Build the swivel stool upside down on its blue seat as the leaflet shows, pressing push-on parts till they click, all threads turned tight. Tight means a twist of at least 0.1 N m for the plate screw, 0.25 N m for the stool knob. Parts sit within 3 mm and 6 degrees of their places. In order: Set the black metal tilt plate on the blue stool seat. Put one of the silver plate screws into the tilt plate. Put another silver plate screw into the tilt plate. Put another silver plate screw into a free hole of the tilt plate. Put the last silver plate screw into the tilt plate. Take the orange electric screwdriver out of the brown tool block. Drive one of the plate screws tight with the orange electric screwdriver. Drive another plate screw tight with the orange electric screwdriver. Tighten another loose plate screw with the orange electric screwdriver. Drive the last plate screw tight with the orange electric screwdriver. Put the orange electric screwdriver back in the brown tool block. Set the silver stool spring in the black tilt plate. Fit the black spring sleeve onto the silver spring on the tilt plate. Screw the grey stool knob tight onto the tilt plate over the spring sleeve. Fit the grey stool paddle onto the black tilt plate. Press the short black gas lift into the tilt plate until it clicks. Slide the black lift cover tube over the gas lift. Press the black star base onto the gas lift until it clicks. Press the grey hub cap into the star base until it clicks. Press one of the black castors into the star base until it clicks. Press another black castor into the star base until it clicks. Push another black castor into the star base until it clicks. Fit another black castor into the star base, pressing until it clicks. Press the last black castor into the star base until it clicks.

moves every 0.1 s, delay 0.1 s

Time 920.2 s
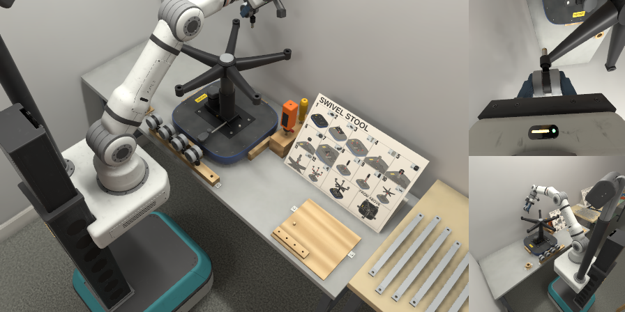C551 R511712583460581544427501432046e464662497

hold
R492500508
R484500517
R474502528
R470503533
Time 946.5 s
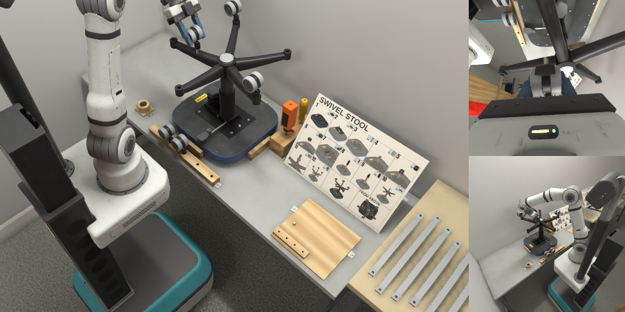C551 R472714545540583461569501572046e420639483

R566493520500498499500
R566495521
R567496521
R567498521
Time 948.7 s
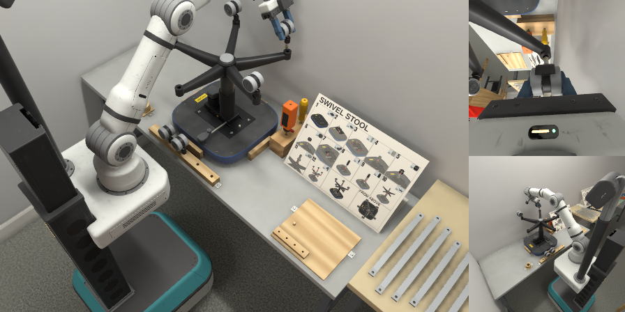C551 R545714550541583462567500574046e458663504

R500500500
hold
R500500500
hold
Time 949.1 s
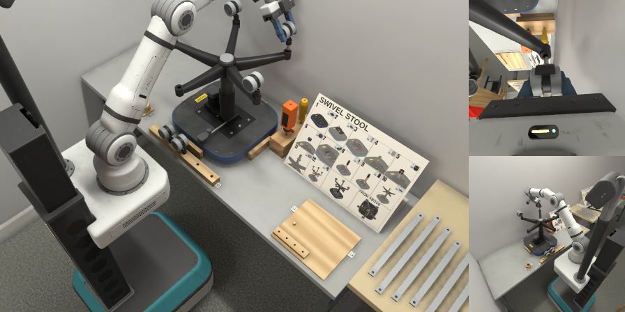C551 R545715550541583462567500574046e459663504

hold
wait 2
R499502499
R500504499
R500506500
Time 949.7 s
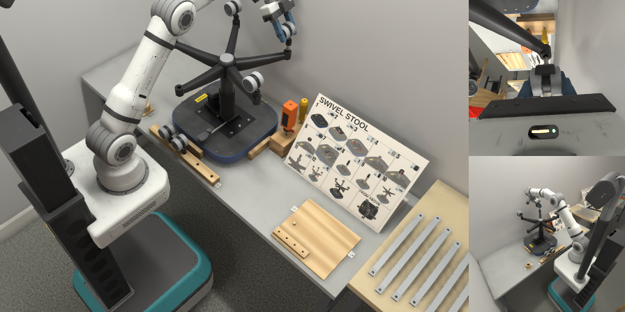C551 R545716550541583462567500574046e458663504

R500506500
R499506500
R499505500
R500505500
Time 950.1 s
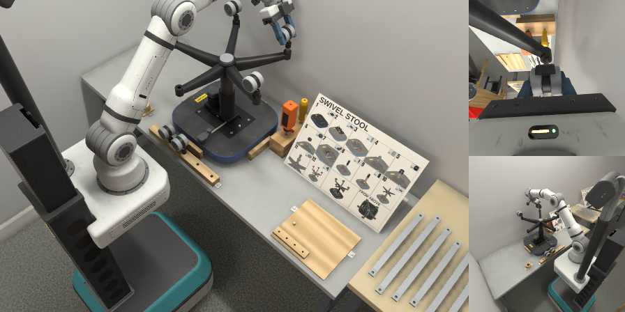C551 R545718550541583462567500574046e459663504

R500506500
R500506499
R500506500
R500505500
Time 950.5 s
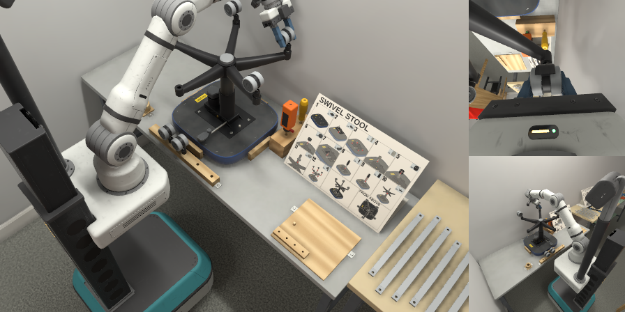C551 R545721550541583462567500574046e459663504

R500506500
R499506500
R499509500
R500511500
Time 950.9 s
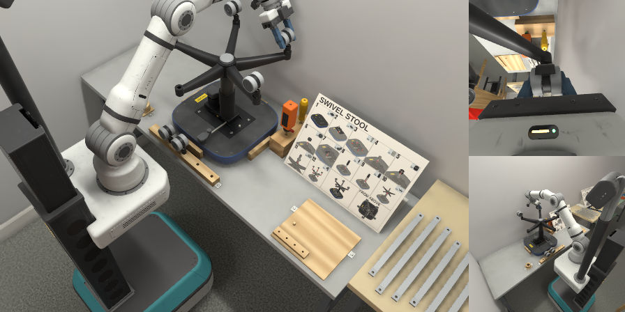C551 R545721550542582462567499574046e459663504

R500513500
R500515500
R500518500
R501501501500500500500
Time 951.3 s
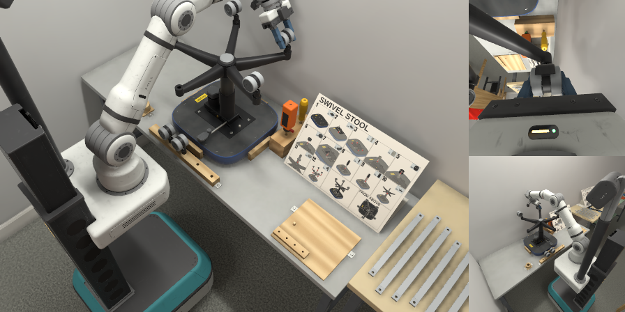C551 R545722550543582463567499574046e459663504

R500501500500500501500
hold
R500501500
hold
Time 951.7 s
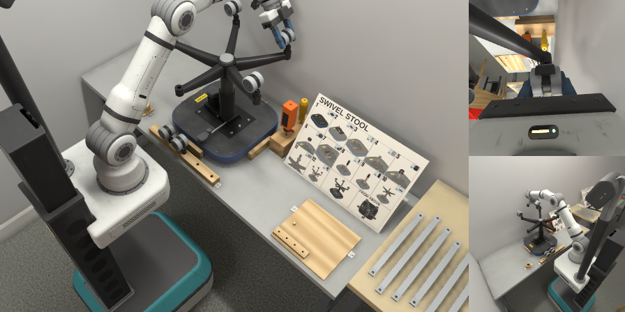C551 R545722550542583462567500574046e459663504

hold
R500501500500500500518
R500501500500500501500
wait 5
R500500499
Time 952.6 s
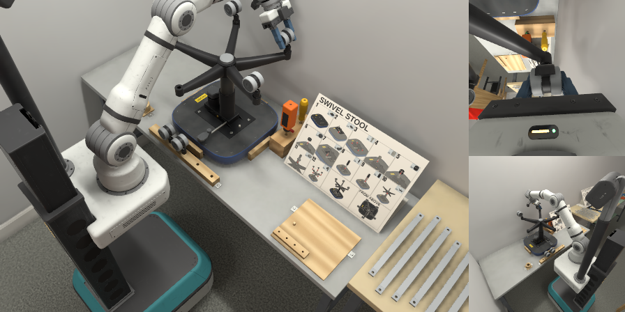C551 R545722550542583462567500574059e459663504

hold
hold
hold
R496493503
R492486507
